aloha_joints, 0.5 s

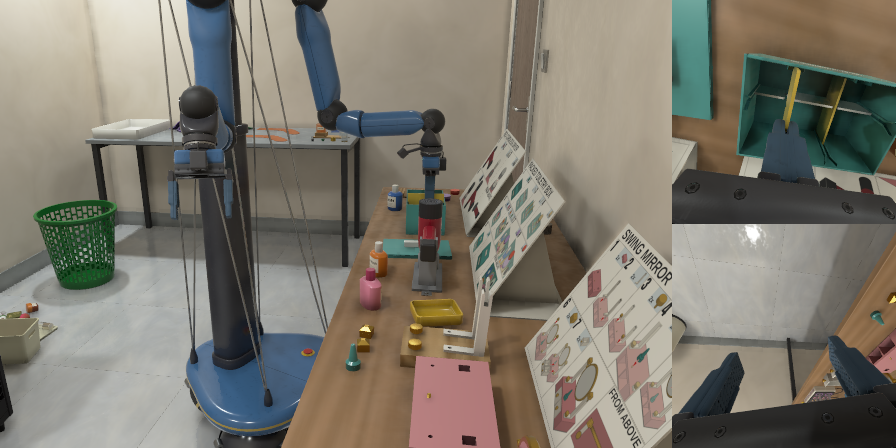R joints 52 -6 123 0 -92 -3, 325 -527 1012, 27 -34 -90, 76 65 -2, 94. L joints 10 5 90 0 -95 16, 464 284 876, 0 0 -100, -43 90 0, 2. Torso joints 801. Base. Camera 1126 -1280 1336, -51 80 -31, 84 54 -1
[0.173, 0.093, 1.570, -0.004, -1.662, 0.271, 0.02, 0.906, -0.100, 2.148, 0.004, -1.599, -0.051, 1.00, 0.801, 0.000, 0.000, 0.000]

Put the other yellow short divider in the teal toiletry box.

[0.173, 0.107, 1.386, -0.003, -1.489, 0.272, 0.00, 0.906, -0.100, 2.148, 0.004, -1.599, -0.051, 1.00, 0.801, 0.000, 0.000, 0.000]
